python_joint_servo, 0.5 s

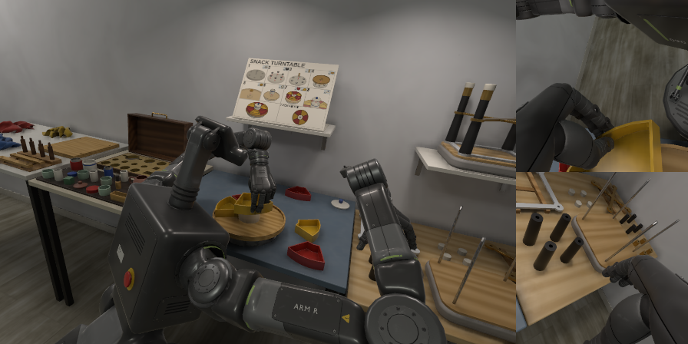R joints 145 65 -89 112 -99 101 -115, 520 -333 193, 0 0 -100, 92 -39 0, 96, tips 15 -12 123, 21 106 124, 4 106 125, -13 107 122, -28 104 102. L joints 130 31 -74 111 131 -76 -26, 366 5 172, 2 4 -100, 39 92 4, 0, tips 15 -37 124, 23 -50 125, 6 -50 125, -10 -43 56, -22 -42 51. Torso joints 81. Base. Camera -105 -586 594, 58 73 -37, 80 -60 8
right.servo_j([2.523, 1.136, -1.549, 1.954, -1.737, 1.756, -2.012])
right.gripper.move(0.096)
right.move_thumb(0.015, -0.012, 0.123)
right.move_index(0.021, 0.106, 0.124)
right.move_middle(0.004, 0.106, 0.125)
right.move_ring(-0.013, 0.107, 0.122)
right.move_little(-0.028, 0.104, 0.102)
left.servo_j([2.269, 0.536, -1.291, 1.934, 2.290, -1.326, -0.451])
left.gripper.move(0.000)
left.move_thumb(0.015, -0.037, 0.124)
left.move_index(0.023, -0.050, 0.125)
left.move_middle(0.006, -0.050, 0.125)
left.move_ring(-0.010, -0.043, 0.056)
left.move_little(-0.022, -0.042, 0.051)
torso.move(0.081)
base.move(0.000, 0.000, 0.000)

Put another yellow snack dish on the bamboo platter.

right.servo_j([2.524, 1.137, -1.547, 1.955, -1.736, 1.758, -2.012])
left.servo_j([2.151, 0.538, -1.336, 1.982, 2.237, -1.305, -0.604])
left.move_thumb(0.021, -0.079, 0.097)
left.move_index(0.017, -0.028, 0.113)
left.move_middle(0.004, -0.029, 0.110)
left.move_ring(-0.010, -0.042, 0.056)
